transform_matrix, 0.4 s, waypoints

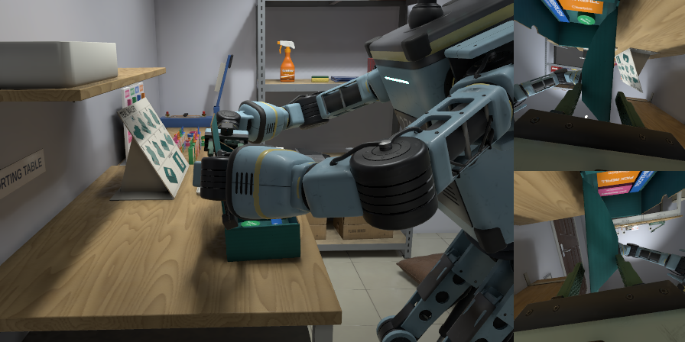R 537 -86 185, -2 98 -21, -100 -4 -8, 58. L 531 65 182, 2 -98 -21, 100 0 8, 62. Base. Camera 476 1060 439, -1 -97 -25, -100 1 -1
right matrix: 0.083 -0.996 -0.018 0.537 -0.205 -0.035 0.978 -0.086 -0.975 -0.078 -0.207 0.185; gripper: 0.058
left matrix: 0.079 0.997 0.020 0.531 0.213 0.003 -0.977 0.065 -0.974 0.082 -0.212 0.182; gripper: 0.062
base: 0.000 0.000 0.000

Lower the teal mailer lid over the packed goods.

right matrix: -0.018 -1.000 -0.017 0.542 -0.209 -0.013 0.978 -0.081 -0.978 0.021 -0.209 0.182; gripper: 0.051
left matrix: -0.022 1.000 0.022 0.535 0.209 0.026 -0.978 0.060 -0.978 -0.017 -0.209 0.179; gripper: 0.052
